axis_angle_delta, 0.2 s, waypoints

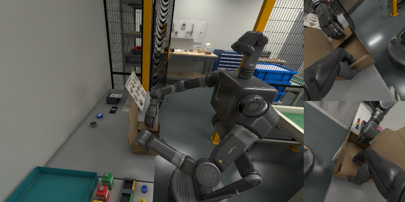R 461 -68 885, 0 1 -100, 19 98 1, 51, tips 16 13 124, 22 80 126, 4 78 125, -12 79 122, -28 81 109. L 478 132 848, 0 0 -100, 1 100 0, 4, tips 16 -33 124, 21 -52 124, 5 -52 125, -12 -52 121, -27 -51 109. Base. Camera 451 715 1523, 3 -87 -49, -100 -6 5

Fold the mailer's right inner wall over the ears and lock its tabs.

right position: 0.1 -0.2 -1.8; rotation: -0.42 0.16 0.89 0.3; gripper: 4.9; thumb: 0.0 0.2 0.0; index: -0.1 -0.1 0.0; middle: 0.0 0.0 0.0; ring: 0.0 -0.1 0.0; little: 0.0 -0.1 0.0
left position: 0.1 0.0 0.0; rotation: -0.22 0.09 0.97 0.3; gripper: 0.0; thumb: 0.3 -3.4 -1.5; index: -0.2 1.6 -0.8; middle: 0.0 0.9 -0.5; ring: 0.0 0.3 -0.2; little: 0.0 0.2 -0.1
base: 0.0 0.0 0.0
